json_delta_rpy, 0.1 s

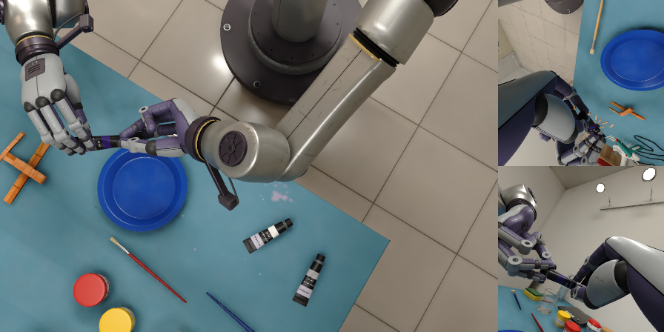R 745 36 938, 37 78 -50, 35 38 86, 2, tips 16 39 137, 23 59 138, 5 58 137, -12 54 132. L 701 90 939, 68 -69 -25, 62 37 69, 0, tips 14 -44 135, 24 -68 138, 5 -52 132, -11 -28 73. Camera 716 344 1683, -13 -10 -99, -61 79 0

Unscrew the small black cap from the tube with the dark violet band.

{"right": {"grip": 0.00}, "left": {"position": {"x": 0.8, "y": 0.5, "z": -0.4}, "rotation": {"roll": -2.5, "pitch": 2.8, "yaw": -0.1}}}
